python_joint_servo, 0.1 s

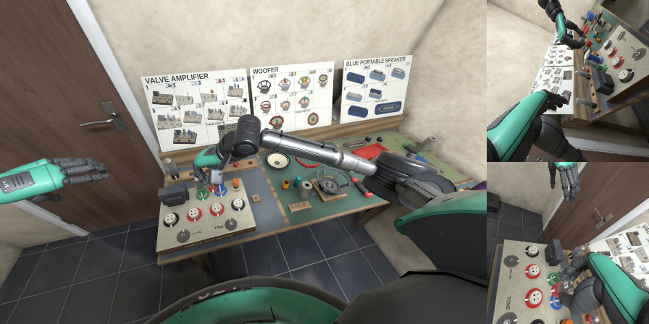R joints 52 40 -62 123 52 -70 20, 388 0 211, 1 0 -100, 61 79 1, 17, tips 15 30 124, 24 62 125, 7 63 125, -10 42 56, -22 42 51. L joints -11 47 25 115 92 -68 -76, 432 333 240, 52 -7 -85, -28 93 -25, 96, tips 15 12 123, 21 -106 124, 4 -106 125, -13 -107 122, -28 -104 102. Torso joints 366. Base. Head -14 46. Camera 89 -20 603, 66 -17 -73, -25 -97 1
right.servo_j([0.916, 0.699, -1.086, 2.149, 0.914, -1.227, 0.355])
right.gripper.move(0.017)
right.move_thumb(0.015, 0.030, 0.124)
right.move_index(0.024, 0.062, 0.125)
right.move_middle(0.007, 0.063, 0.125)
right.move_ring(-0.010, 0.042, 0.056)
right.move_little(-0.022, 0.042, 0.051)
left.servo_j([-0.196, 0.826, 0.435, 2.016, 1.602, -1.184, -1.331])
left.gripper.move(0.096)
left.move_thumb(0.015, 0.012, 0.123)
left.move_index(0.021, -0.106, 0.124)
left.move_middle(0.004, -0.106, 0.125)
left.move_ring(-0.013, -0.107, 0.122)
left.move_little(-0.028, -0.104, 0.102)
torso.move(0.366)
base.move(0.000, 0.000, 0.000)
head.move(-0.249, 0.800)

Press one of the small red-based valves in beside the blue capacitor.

right.servo_j([0.840, 0.711, -1.138, 2.137, 0.843, -1.154, 0.328])
right.gripper.move(0.003)
right.move_thumb(0.018, 0.058, 0.113)
right.move_index(0.022, 0.048, 0.120)
right.move_middle(0.006, 0.050, 0.119)
right.move_ring(-0.011, 0.042, 0.056)
head.move(-0.250, 0.798)
